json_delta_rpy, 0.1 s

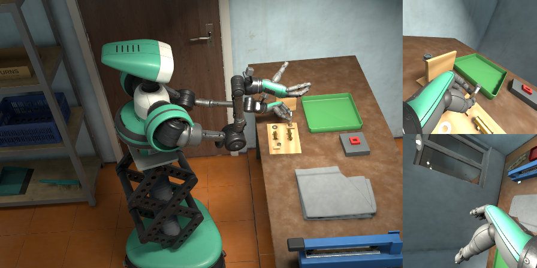R 515 -365 565, 96 23 17, 28 -88 -39, 96, tips 15 -12 123, 21 106 124, 4 106 125, -13 107 122, -28 104 102. L 675 -60 65, 48 -66 -58, -81 -58 -1, 0, tips 15 -39 124, 16 -60 125, 6 -44 66, -10 -40 59, -21 -40 53. Base. Camera -244 -1583 1574, 21 71 -67, 92 -37 -10

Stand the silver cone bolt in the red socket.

{"left": {"position": {"x": -0.6, "y": 0.4, "z": 5.9}}}
